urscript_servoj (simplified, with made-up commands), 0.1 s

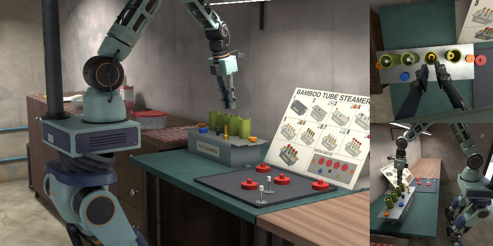R joints 9 30 26 99 -20 42 17, 584 98 997, 23 3 -97, 14 -99 0, 19. Torso joints 373. Base. Camera -650 -1540 1283, 53 83 -17, 84 -54 -1
servoj([0.1630, 0.5205, 0.4480, 1.7278, -0.3498, 0.7317, 0.2990])
rq_move(221)
set_torso([0.373])
set_base([0.000, 0.000, 0.0000])

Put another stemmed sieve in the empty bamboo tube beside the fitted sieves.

servoj([0.2831, 0.4799, 0.4649, 1.8315, -0.3290, 0.6678, 0.2053])
rq_move(213)
